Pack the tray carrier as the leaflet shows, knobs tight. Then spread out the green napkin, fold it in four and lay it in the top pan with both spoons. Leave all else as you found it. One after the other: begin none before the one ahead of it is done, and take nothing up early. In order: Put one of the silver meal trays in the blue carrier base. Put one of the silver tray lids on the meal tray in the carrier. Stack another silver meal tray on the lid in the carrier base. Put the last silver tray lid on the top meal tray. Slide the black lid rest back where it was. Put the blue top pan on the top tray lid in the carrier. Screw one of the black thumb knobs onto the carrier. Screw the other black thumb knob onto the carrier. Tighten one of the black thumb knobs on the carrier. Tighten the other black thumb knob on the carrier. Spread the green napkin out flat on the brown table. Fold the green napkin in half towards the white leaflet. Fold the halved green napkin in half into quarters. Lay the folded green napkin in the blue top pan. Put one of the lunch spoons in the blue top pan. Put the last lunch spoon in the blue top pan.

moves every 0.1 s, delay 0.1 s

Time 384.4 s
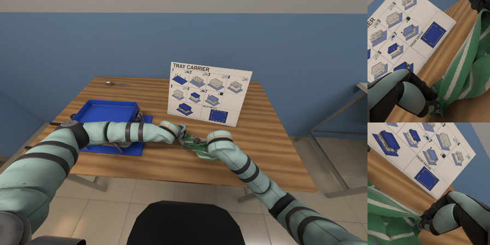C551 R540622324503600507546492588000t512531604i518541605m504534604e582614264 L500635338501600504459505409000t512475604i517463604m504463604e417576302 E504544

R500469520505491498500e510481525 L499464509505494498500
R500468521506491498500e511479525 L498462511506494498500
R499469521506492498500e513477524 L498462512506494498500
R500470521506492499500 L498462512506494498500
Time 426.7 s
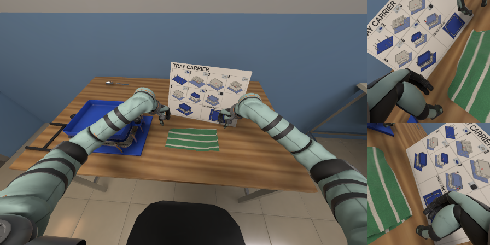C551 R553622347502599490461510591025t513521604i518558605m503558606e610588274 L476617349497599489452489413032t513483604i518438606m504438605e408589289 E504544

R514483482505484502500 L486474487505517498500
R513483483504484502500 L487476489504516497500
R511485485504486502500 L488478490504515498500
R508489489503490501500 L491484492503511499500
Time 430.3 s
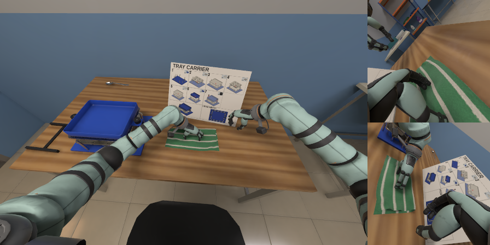C551 R560612338500600500433500574025t513521604i518558605m503558606e620584265 L513642338501600500400501506064t512500604i518423606m504423605e437601292 E504544

Lt500494500i500504500m500505500
Lt500493500i500506500m500505500
Li500506500m500505500
Lt500493500i500505500m500505500
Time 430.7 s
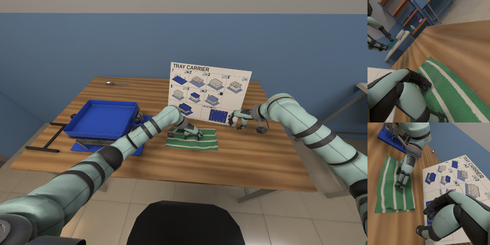C551 R560612338500600500433500574025t513521604i518558605m503558606e620584265 L513642338501600500400501506056t513498604i518430605m504429605e437601292 E504544

Lt500492500i500505500m500505500
Li500505500m500505500
Lt500493500i500505500m500505500
Lt500492501i500505500m500505500
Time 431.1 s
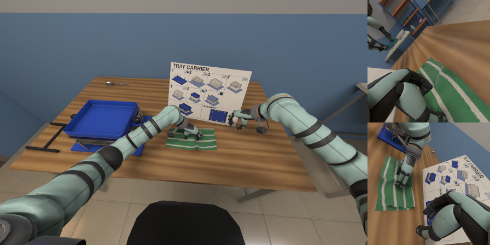C551 R560612338500600500433500574025t513521604i518558605m503558606e620584265 L513642338502600500400502506049t512495604i518434605m504433605e437601292 E504544

Li500505500m500505500
Li500505500m500505500
L499502499i500505500m500504500
Lt501494500i500505500m500504500
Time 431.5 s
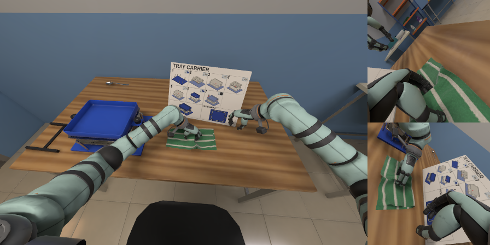C551 R561612338500600500433500574025t513521604i518558605m503558606e620584265 L513642338501600500400501506041t512494605i518440605m504440605e437601292 E504544

Li500505500m500504500
Lt501499500i500505500m500504500
Li500505500m500504500
Li500505500m500504500
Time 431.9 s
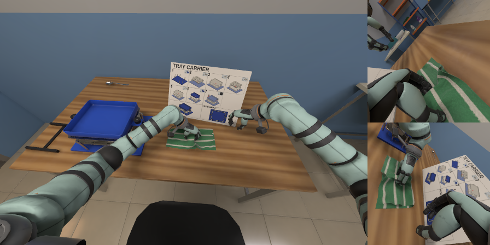C551 R560612338500600500433500574025t513521604i518558605m503558606e620584265 L513642338501600500400501506037t512494604i518445605m504444605e437601292 E504544

Li500506500m500505500
Li500506500m499505500
Li500506500m499505500
Li500507499m500505500
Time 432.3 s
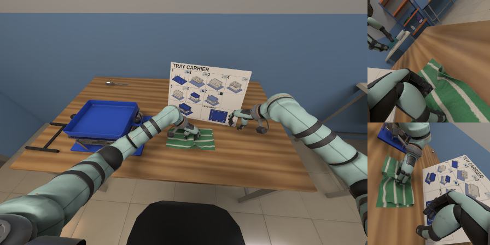C551 R560612338500600500433500574025t513521604i518558605m503558606e620584265 L513642338502600500400502506031t512495604i518451606m503450605e437601292 E504544

Li500507499m500505500
Li500507499m500505500
Li500505499m500505500
Li500505499m500505500
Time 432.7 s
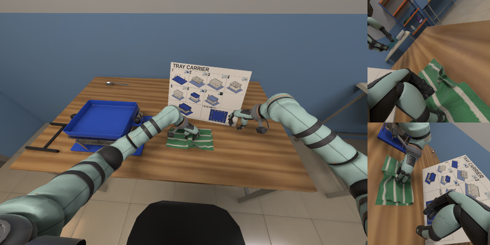C551 R560612338500600500433500574025t513521604i518558605m503558606e620584265 L513642338502600500400502506024t512494604i518458605m503457605e437601292 E504544

Li500504499m500505500
Lt501491500i500501500m500501500
Lt501482498i499506497m500503498
Lt502474496i498510495m501505497
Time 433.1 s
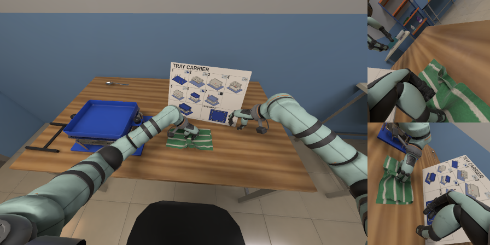C551 R560612338500600500433500574025t513521604i518558605m503558606e620584265 L513642338502600500400502506017t512491604i518462604m503461605e437601292 E504544

Lt502474496i498511495m501506497
Lm501505498
Lt501484497m500504499
Lt501483496i498507496
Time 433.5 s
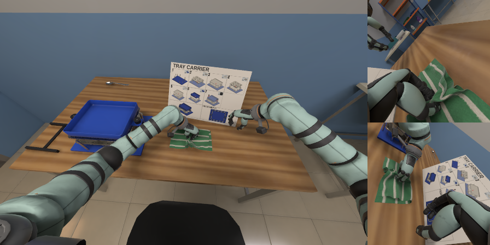C551 R560612338500600500433500574025t513521604i518558605m503558606e620584265 L513642338502600500400502506000t513478604i518466602m505464603e437601292 E504544

hold
Lt502483495m500504498
hold
L499499499t502479493i498511494m500506497
L499495499t502478492
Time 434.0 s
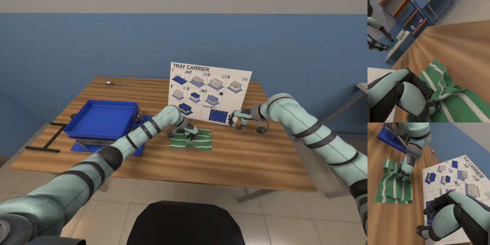C551 R561612338500600500433500574025t513521604i518558605m503558606e620584265 L513642338502600500400502506000t513477604i517465603m504464604e437601292 E504544

L500489499i498512493
L500484498
L499481498
L499477499
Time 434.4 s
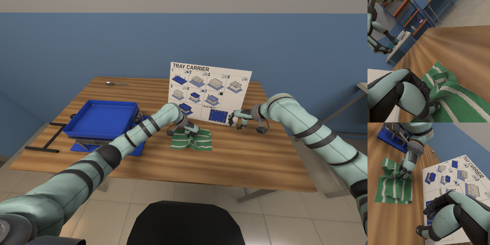C551 R560612337500600500433500574025t513521604i518558605m503558606e620584264 L513636338502600500400502505000t513477604i517465603m505465604e435599293 E504544

L500477499t502478492
L499481499
L499487499
L500493499
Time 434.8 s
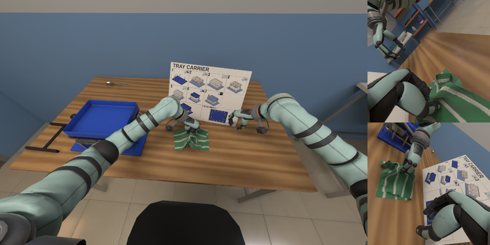C551 R560612337500600500433500574025t513521604i518558605m503558606e620584264 L513629338502600500400502505000t513477604i517465603m505465604e434596295 E504544

hold
L499499499
hold
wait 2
L498498499
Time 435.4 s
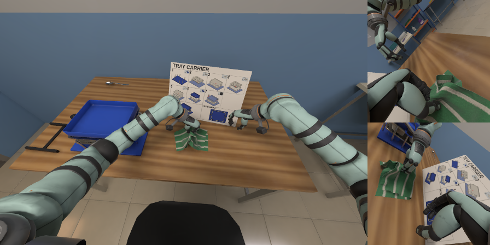C551 R560612337500600500433500574025t513521604i518558605m503558606e620584264 L513628338502600500400502506000t513477604i517465603m505465604e434596295 E504544

hold
hold
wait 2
L499493499
L499486499
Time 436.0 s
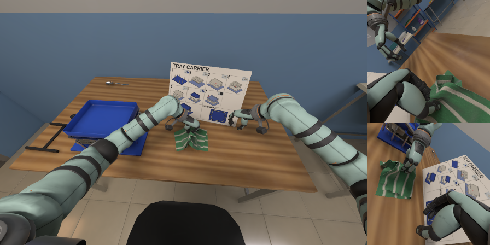C551 R560612337500600500433500574025t513521604i518558605m503558606e620584264 L513628338502600500400502506000t513477604i517465603m505465604e434595295 E504544

L499479499e501493505
L499473499500501501500e501490508
L497471499500501503500
L494472499500500506500
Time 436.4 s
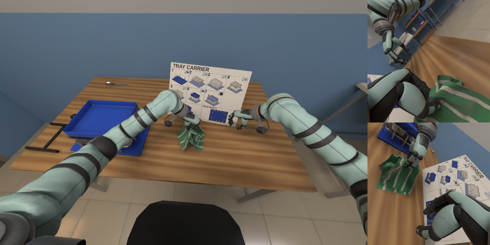C551 R560612337500600500433500574025t513521604i518558605m503558606e620584264 L512618338501600500400501506000t513477604i517465603m505465604e433590299 E504544

L492475500500500510500
L492479500501500512500
L494485499501500509500
L496490499500500505500
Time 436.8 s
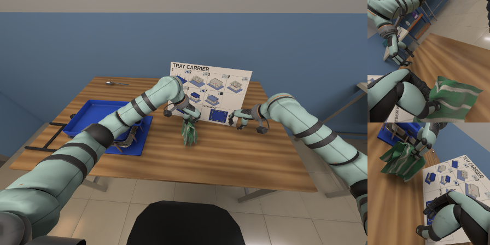C551 R560612337500600500433500574025t513521604i518558605m503558606e620584264 L509609338486599501401486506000t513477604i517465603m505465604e433580304 E504544

L497494499500500503500
hold
hold
hold
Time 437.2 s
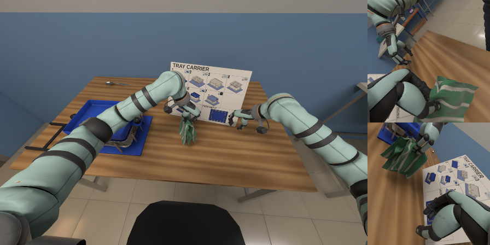C551 R560612337500600500433500574025t513521604i518558605m503558606e620584264 L508607338482598501402482506000t513477604i517465603m505465604e433579305 E504544

hold
hold
hold
hold
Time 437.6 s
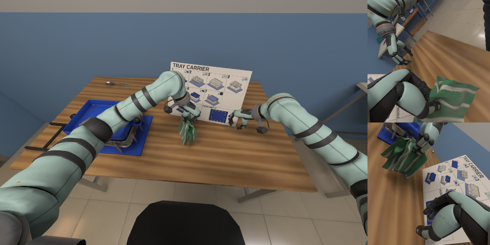C551 R560612337500600500433500574025t513521604i518558605m503558606e620584264 L508607338482598501402482506000t513477604i517465603m505465604e433579305 E504544

hold
hold
hold
hold
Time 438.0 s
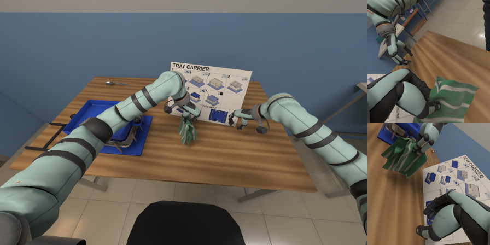C551 R560612337500600500433500574025t513521604i518558605m503558606e620584264 L508607338483598501402483506000t513477604i517465603m505465604e433579305 E504544

hold
hold
hold
hold
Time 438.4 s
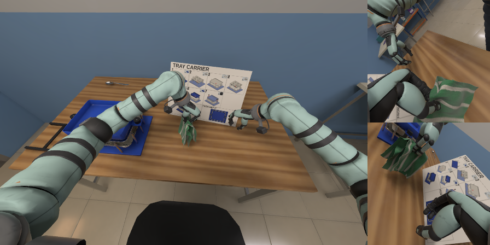C551 R560612337500600500433500574025t513521604i518558605m503558606e620584264 L508607338483598501402483506000t513477604i517465603m505465604e433579305 E504544

hold
hold
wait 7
R503497497501502500500 L493499499
R508495495502505501500 L486499499
